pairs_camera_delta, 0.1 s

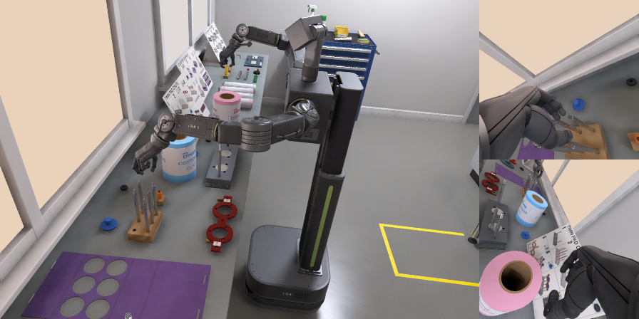R -66 -486 1837, -6 83 55, -78 30 -54, 20, tips 14 16 91, 14 61 91, 5 36 62, -9 33 56, -18 33 50. L -323 37 1209, -4 83 56, 93 -16 32, 24, tips 13 -21 105, 20 -57 105, 6 -58 105, -9 -33 56, -18 -33 50. Base. Camera 1735, 5 -84 -55

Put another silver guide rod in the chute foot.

R: position x=+0 y=+0 z=+0 rotation rx=+0.0 ry=-0.1 rz=+0.0 grip=+1 thumb thumb_x=+0 thumb_y=-1 thumb_z=+0 index index_x=+0 index_y=+0 index_z=+0 middle middle_x=+0 middle_y=+0 middle_z=-1 ring ring_x=+0 ring_y=+1 ring_z=-1 little little_x=+0 little_y=+0 little_z=+0 | L: position x=-27 y=+27 z=-37 rotation rx=-0.7 ry=-1.9 rz=-0.6 grip=+1 thumb thumb_x=+0 thumb_y=+0 thumb_z=+0 index index_x=+0 index_y=+1 index_z=+0 middle middle_x=+0 middle_y=+0 middle_z=+0 ring ring_x=+0 ring_y=+0 ring_z=+0 little little_x=+0 little_y=+0 little_z=+0 | base forward=+0 left=+0 turn_left=+0.0
